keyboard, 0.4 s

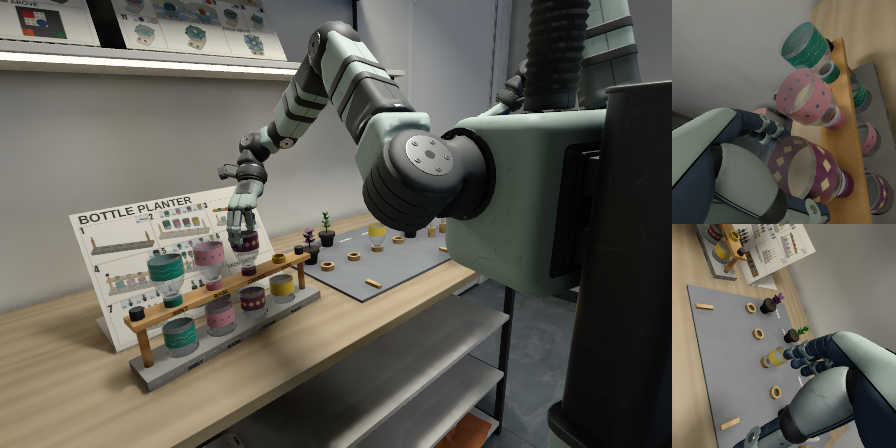R 371 85 902, 0 100 1, -96 -1 28, 81, tips 13 -10 103, 18 89 104, 3 90 105, -11 90 102. L -205 216 690, 0 100 0, 11 0 99, 65, tips 13 -1 104, 20 -78 106, 5 -78 105, -8 -34 55. Base. Camera 1218, -2 28 96, 100 5 0

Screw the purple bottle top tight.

L> q3
